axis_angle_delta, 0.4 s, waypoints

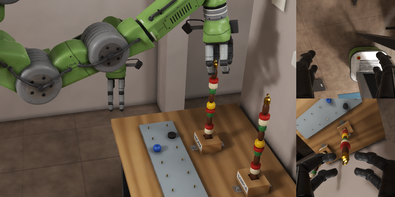R 665 -33 268, 18 -6 -98, 34 94 0, 34, tips 18 -25 131, 18 25 131, -18 25 131, -18 -25 130. L 383 271 4, 0 0 -100, -5 -100 0, 126, tips 18 74 147, 18 -74 147, -18 -74 147, -18 74 147. Base. Camera 384 -1051 843, 7 84 -54, 100 -8 0

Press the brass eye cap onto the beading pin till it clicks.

right position: -5.8 2.2 1.4; rotation: -0.35 -0.94 0.01 11.1; gripper: 3.4; thumb: 0.0 0.0 0.0; index: 0.0 0.0 0.0; middle: 0.0 0.0 -0.1; ring: 0.0 0.0 0.0
left position: -0.1 0.0 0.0; rotation: 0.48 -0.87 0.01 0.1; index: 0.0 0.0 0.0; middle: 0.0 0.0 0.0
base: 0.0 0.0 0.0
